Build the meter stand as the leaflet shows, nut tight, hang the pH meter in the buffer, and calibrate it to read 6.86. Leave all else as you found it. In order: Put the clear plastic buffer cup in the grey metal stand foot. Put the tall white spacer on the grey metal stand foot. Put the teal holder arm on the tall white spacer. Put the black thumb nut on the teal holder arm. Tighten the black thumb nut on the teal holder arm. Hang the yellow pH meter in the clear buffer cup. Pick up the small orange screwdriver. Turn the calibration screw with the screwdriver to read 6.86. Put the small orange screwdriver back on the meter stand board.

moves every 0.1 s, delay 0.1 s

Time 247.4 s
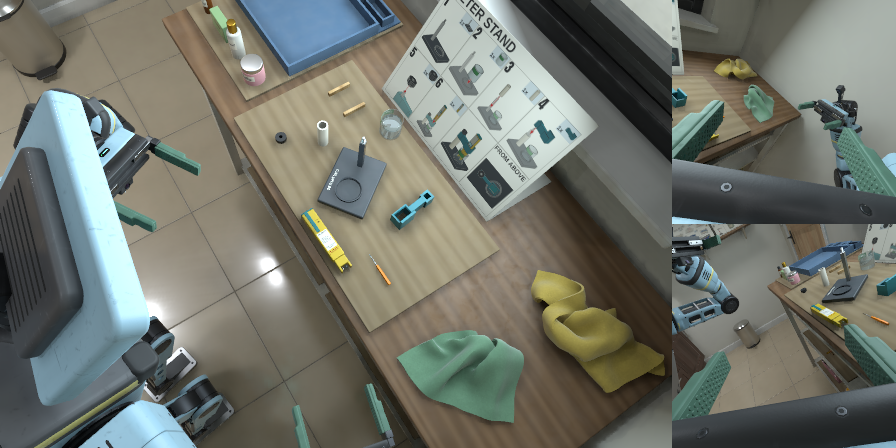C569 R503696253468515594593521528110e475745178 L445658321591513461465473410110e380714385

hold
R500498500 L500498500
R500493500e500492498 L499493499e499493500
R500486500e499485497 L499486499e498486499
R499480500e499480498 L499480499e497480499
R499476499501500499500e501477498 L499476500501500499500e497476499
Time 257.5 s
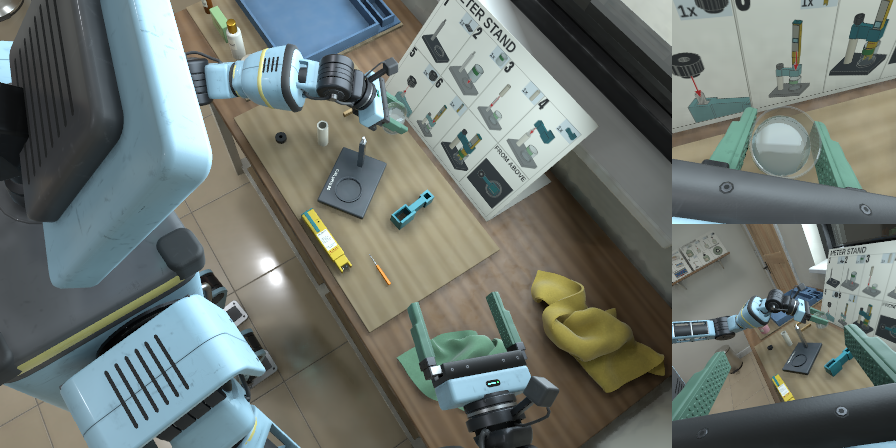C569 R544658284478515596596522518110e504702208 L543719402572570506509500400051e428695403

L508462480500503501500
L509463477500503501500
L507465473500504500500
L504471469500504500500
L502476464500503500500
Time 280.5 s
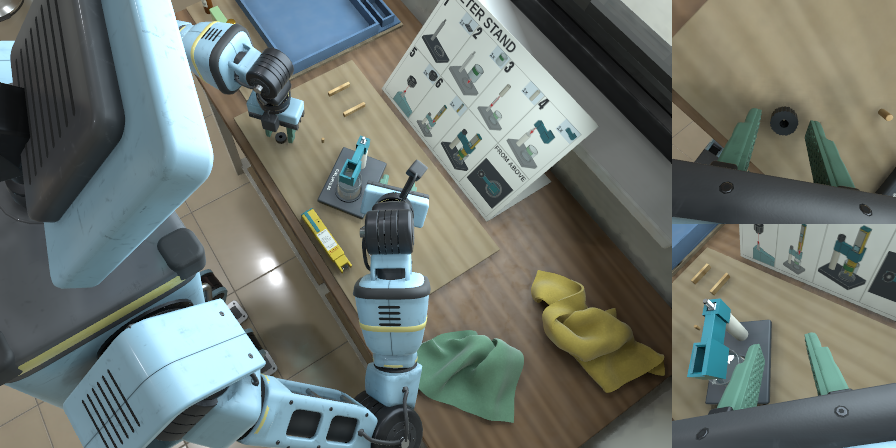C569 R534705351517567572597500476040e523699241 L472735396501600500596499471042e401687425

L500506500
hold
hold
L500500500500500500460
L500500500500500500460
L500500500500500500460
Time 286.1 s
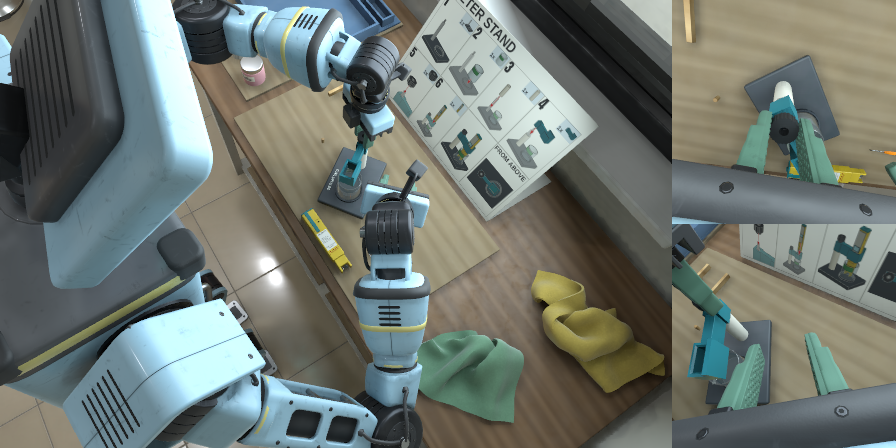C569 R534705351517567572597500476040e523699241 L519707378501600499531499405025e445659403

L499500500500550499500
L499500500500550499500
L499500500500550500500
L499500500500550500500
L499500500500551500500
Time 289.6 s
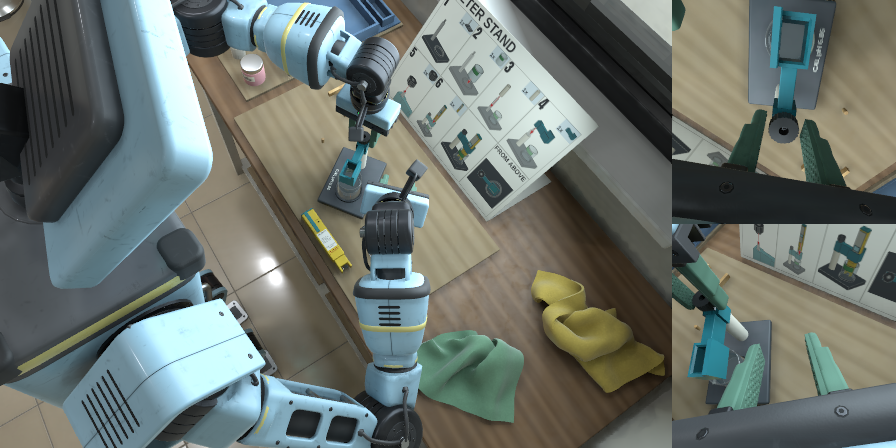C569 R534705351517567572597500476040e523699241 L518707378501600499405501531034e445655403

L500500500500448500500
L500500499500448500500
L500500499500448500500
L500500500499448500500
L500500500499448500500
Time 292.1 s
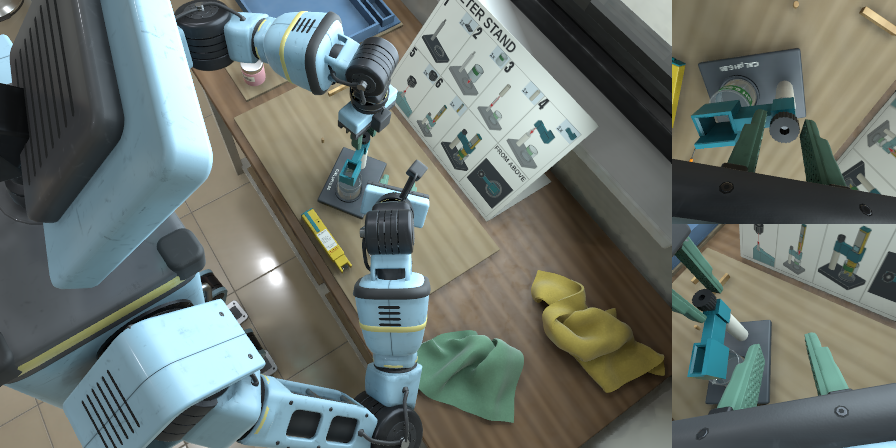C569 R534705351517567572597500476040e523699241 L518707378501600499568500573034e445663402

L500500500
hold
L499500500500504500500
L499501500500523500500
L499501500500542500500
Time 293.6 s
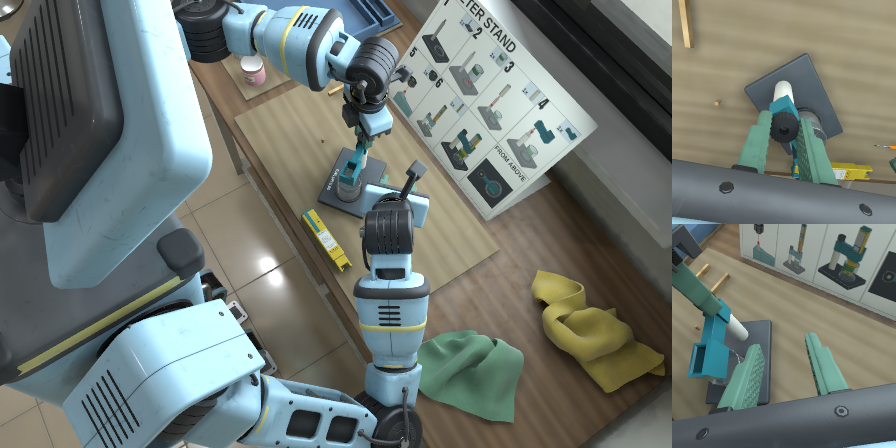C569 R534705351517567572597500476040e523699241 L518707378501600499525499403024e445658403

L500501500500551499500
L500501500500553499500
L500501500500552499500
L500501500500552500500
L500501500500552500500
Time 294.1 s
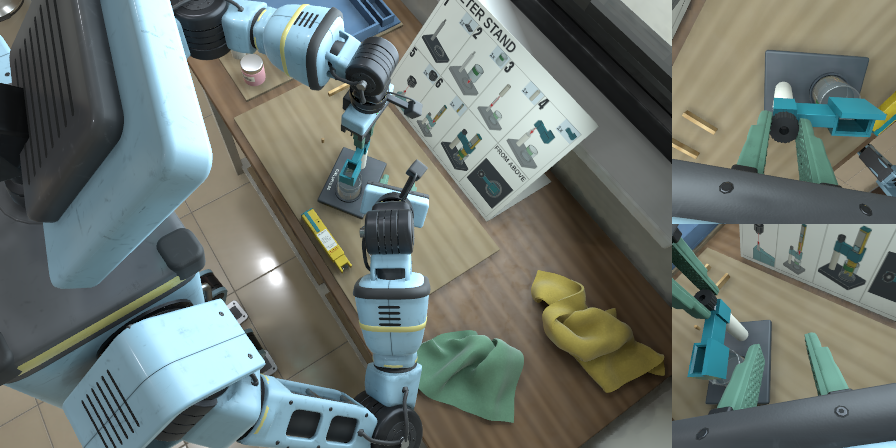C569 R534705351517567572597500476040e523699241 L518707378501600499432500426024e445656403

L500501500500553500500
L500501500500553500500
L500501500500552499500
L500501500500552499500
L500501500500552500500
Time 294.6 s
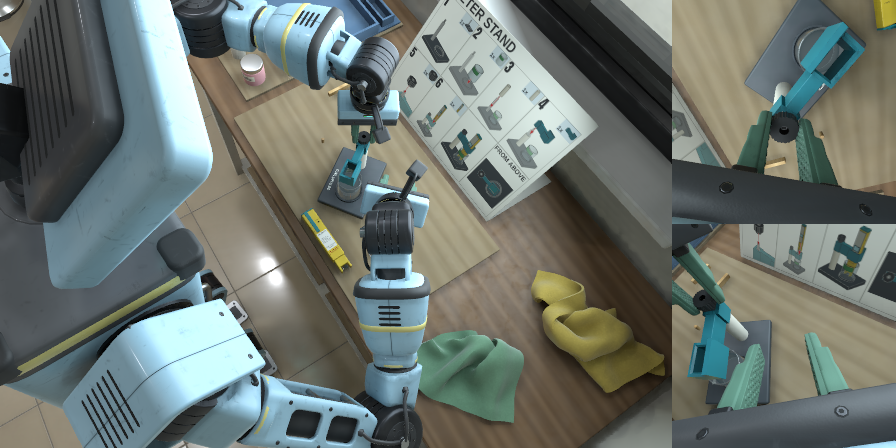C569 R534705351517567572597500476040e523699241 L519707378501600499402501518024e445655403

L500501500500552500500
L499501500500552499500
L499501500500552499500
L499501500500552500500
L499501500500552500500
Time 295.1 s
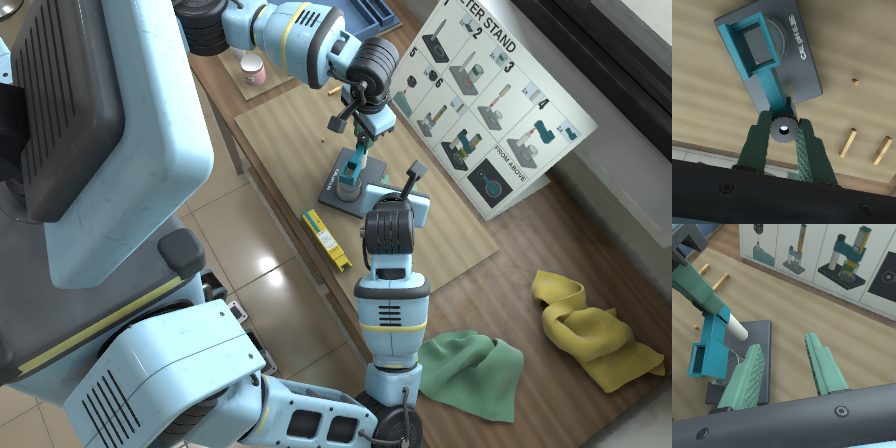C569 R534705351517567572597500476040e523699241 L519707378501600499462501592024e445654403

L499501500500548500500
L499501500500530500500
hold
L499501500500502500500
hold
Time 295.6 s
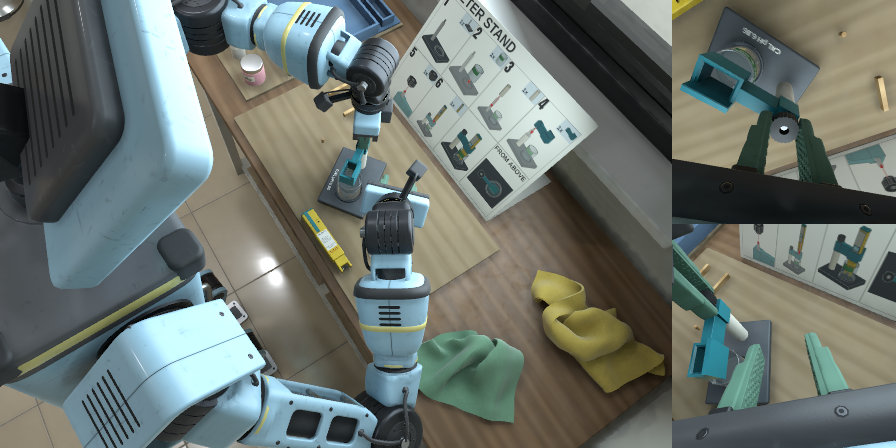C569 R534705351517567572597500476040e523699241 L519707378501600499508500600024e445654403

hold
L500500500500500500500
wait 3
L500500500500500500510
hold
hold
R500500500
hold
hold
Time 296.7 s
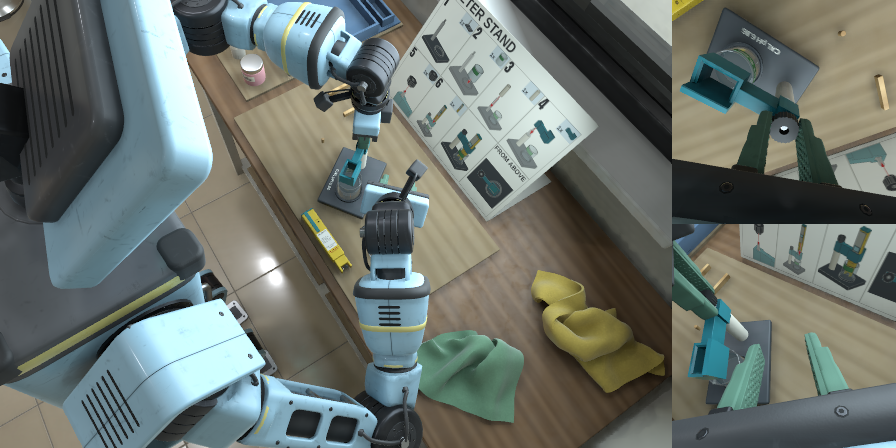C569 R534705351517567572597500476040e523699241 L519707378501600500508500600034e446654403

L500500500500498500500
L499500500499481500500
L499501500499460500500
L500501501500450500500
L500500500500449500500
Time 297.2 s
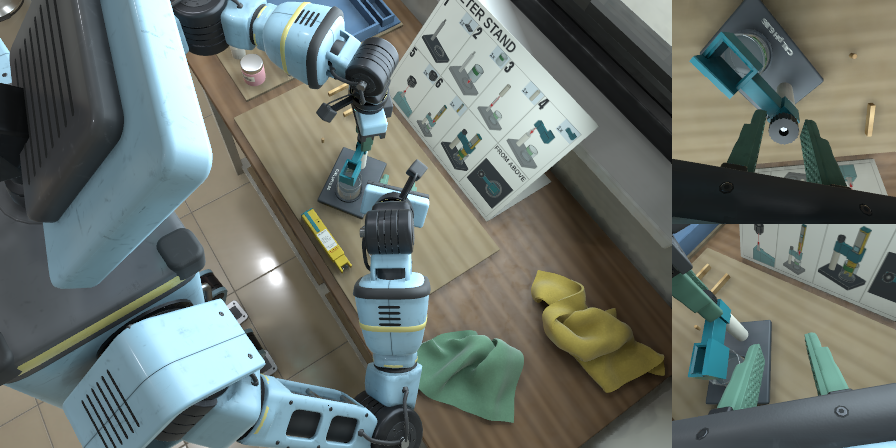C569 R534705351517567572597500476040e523699241 L518707378501600499459501591034e445654404

L500500500500449500500
L500500500500448500500
L500500500500447500500
L500500500500448501500
L500500500500448501500
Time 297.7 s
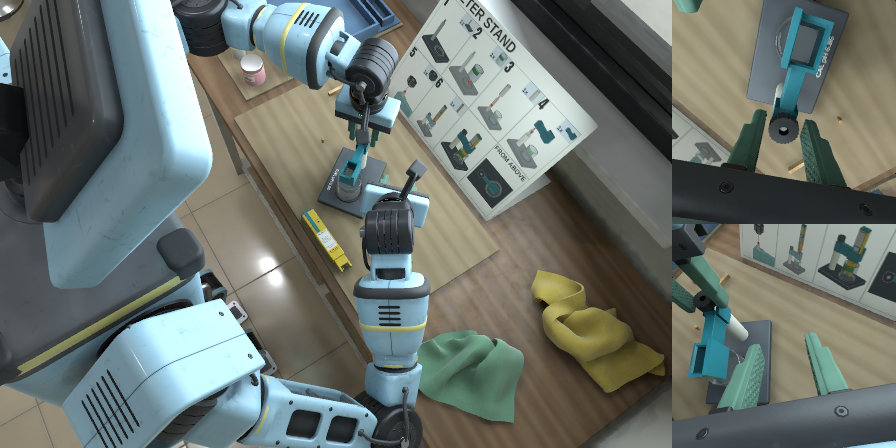C569 R534705351517567572597500476040e523699241 L518707378501600499401501515034e445655403

L500500500500448500500
L500500500500447500500
L500500500500448500500
L500500500500449500500
L500501499500448500500
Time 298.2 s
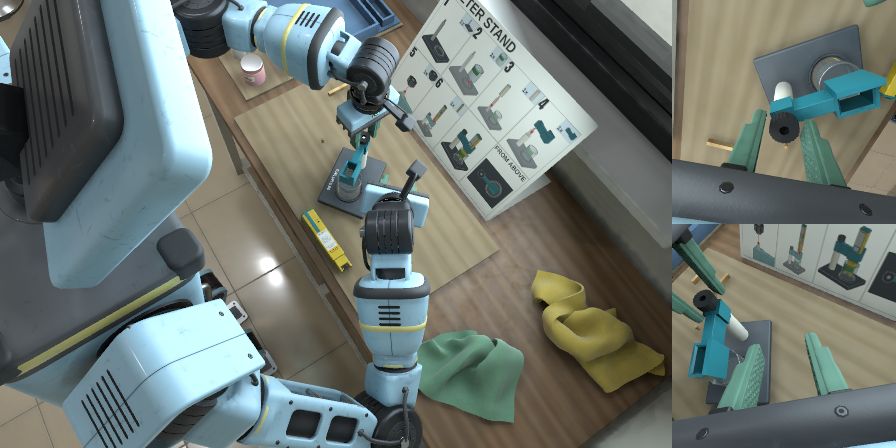C569 R534705351517567572597500476040e523699241 L518707378501600499426500432034e445656403

L500501500500447500500
L500500500500448500500
L500500500500448500500
L500500500500448500500
L500500500500448500500
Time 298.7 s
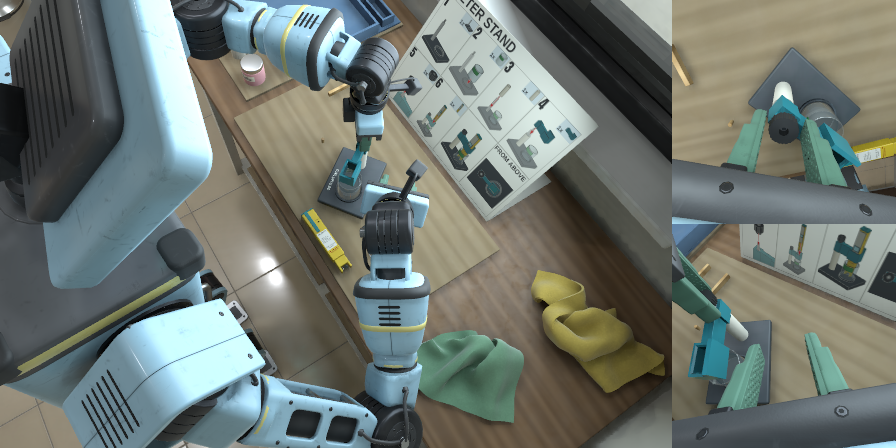C569 R534705351517567572597500476040e523699241 L518707378501600499528499404034e445657403

L500500500500448500500
L500500500500448500500
L500500500500448500500
L500500500499448500500
L500500500499448500500
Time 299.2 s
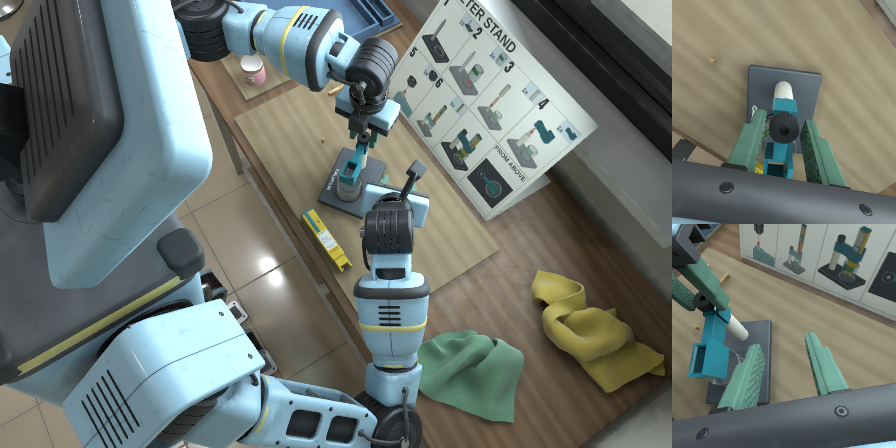C569 R534705351517567572597500476040e523699241 L518707378502600499592498462034e445658403

L500500500500447501500
L500500500500448501500
L500500500500448500500
L500500500500449500500
L500500500500466500500
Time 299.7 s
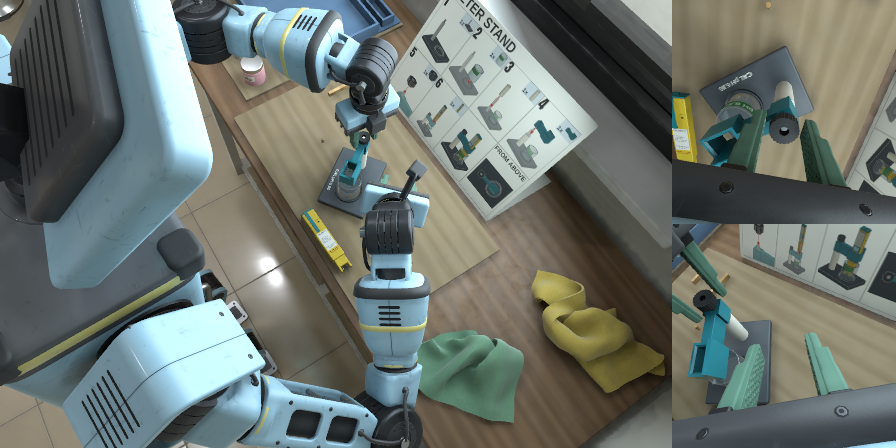C569 R534705351517567572597500476040e523699241 L518707378502600499576499565034e445660403

L500500500500487500500
hold
L500500500500500500466
hold
hold
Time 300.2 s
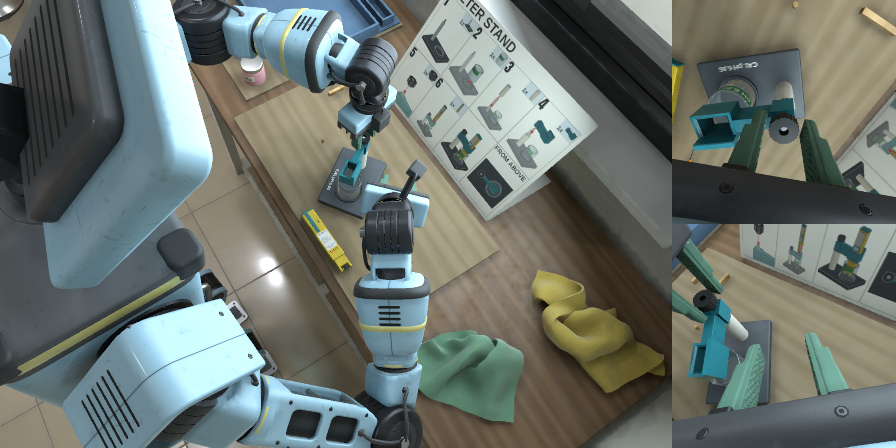C569 R534705351517567572597500476040e523699241 L518707378502600499568499573026e445660403

hold
L500500500500502500500
L500500500500518500500
L500500500500539500500
L500500500500550500500
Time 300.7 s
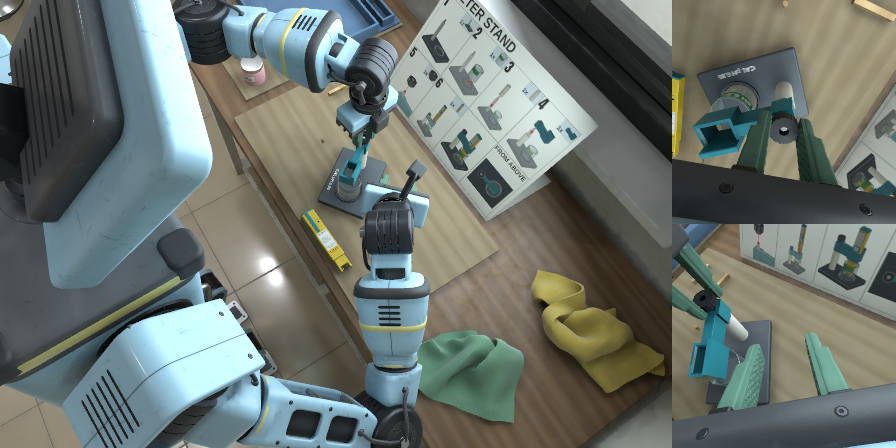C569 R534705351517567572597500476040e523699241 L518707378502600499587499550025e445659403

L500500500500552500500
L500500500500552500500
L500500500500552500500
L500500500500552500500
L500500500500552499500
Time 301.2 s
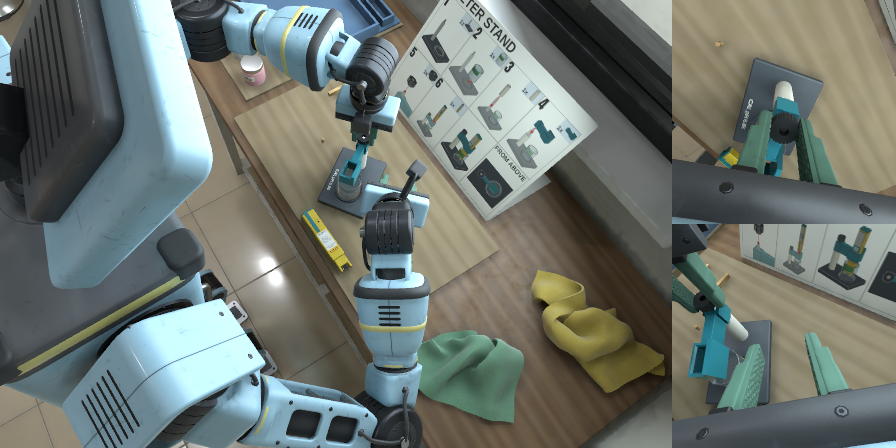C569 R534705351517567572597500476040e523699241 L519707378501600499589498454025e445658403

L500500500500552499500
L500500500500552500500
L500500500500552499500
L500500500500552499500
L499500500500553500500
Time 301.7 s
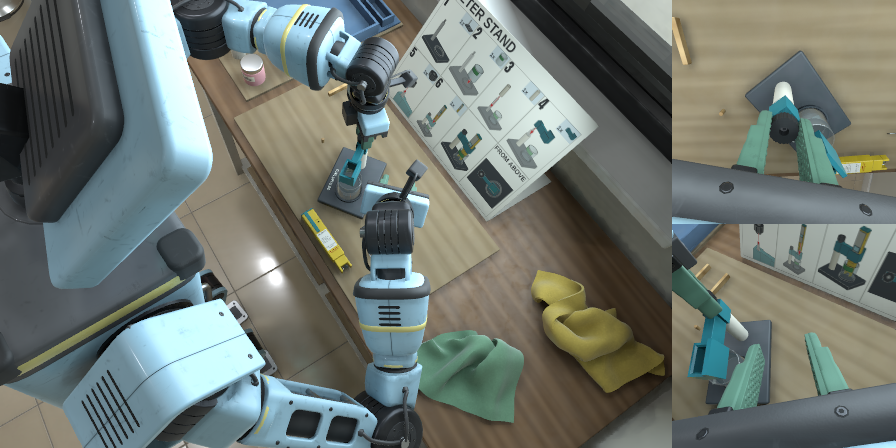C569 R534705351517567572597500476040e523699241 L519707378501600499510499400025e445656403

L499500500500553500500
L499500500500552500500
L499500500500552499500
L500500500500552499500
L500500500500552500500
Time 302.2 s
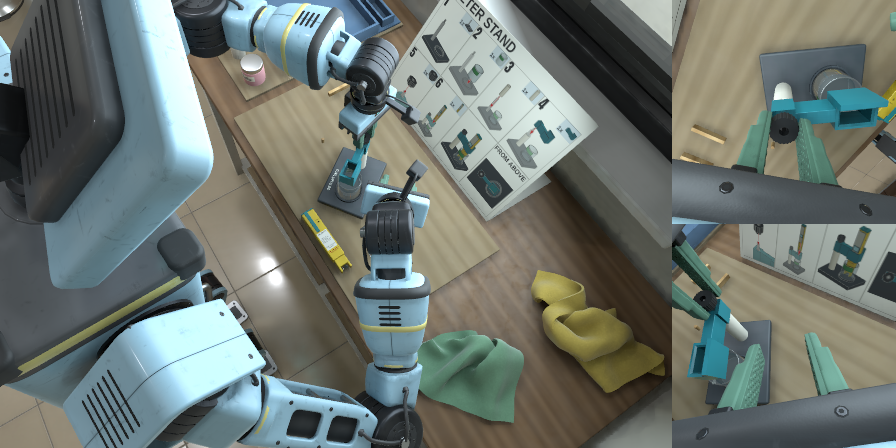C569 R534705351517567572597500476040e523699241 L519707378501600499421500439025e445655403

L499500500500552500500
L499500500500552499500
L499500500500552499500
L500500500500552499500
L500500500500552499500
